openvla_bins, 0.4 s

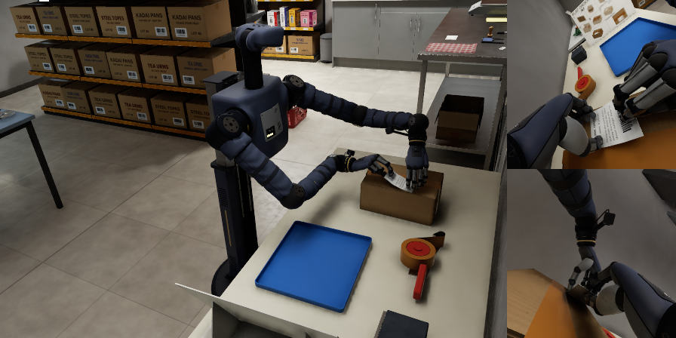R 520 20 1625, 77 61 -19, 33 -64 -70, 0, tips 15 43 123, 24 54 124, 6 54 124, -10 43 56, -22 42 50. L 588 48 1594, 9 87 49, 28 -49 82, 35, tips 15 -22 124, 21 -71 126, 4 -72 125, -13 -73 122, -27 -74 109. Base. Camera 1786, -9 -87 -49

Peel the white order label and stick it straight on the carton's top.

128 128 129 128 128 128 0 128 128 128 128 128 128 128 128 128 128 128 128 128 128 128 128 132 131 128 128 128 94 128 128 128 128 127 128 128 128 128 128 128 128 128 128 128 128 128 128
